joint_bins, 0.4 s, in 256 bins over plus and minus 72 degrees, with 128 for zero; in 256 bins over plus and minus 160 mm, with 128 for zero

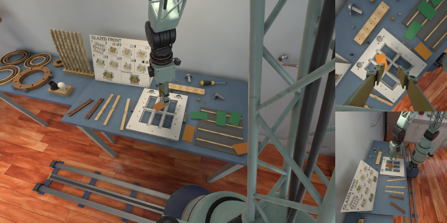R joints -37 28 124 -1 28 97, 517 364 1010, 1 -1 -100, -86 -52 0, 51. Torso joints 164. Base. Camera 50 227 1581, 55 13 -82, 24 -97 0

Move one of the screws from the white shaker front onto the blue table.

120 136 135 126 114 184 37 128 128 128 128
